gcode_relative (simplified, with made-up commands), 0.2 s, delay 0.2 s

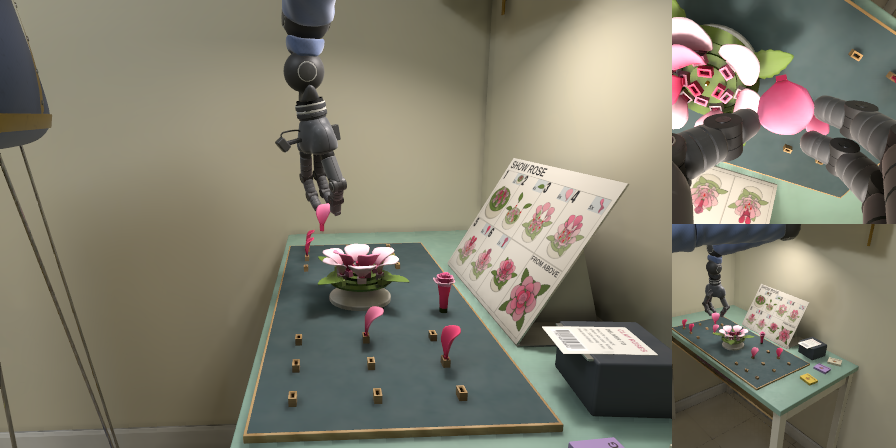R 696 -20 996, 18 8 -98, -16 99 5, 36, tips 0 -30 176, 15 32 178, -15 24 177. Base. Camera 435 -926 1174, 28 93 -23, 96 -30 -2

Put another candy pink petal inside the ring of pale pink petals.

G91 G1 X2.0 Y-10.3 Z0.2 A-0.2 B0.6 C9.5 S20.7
M100 (base) 0.0 0.1 0.0
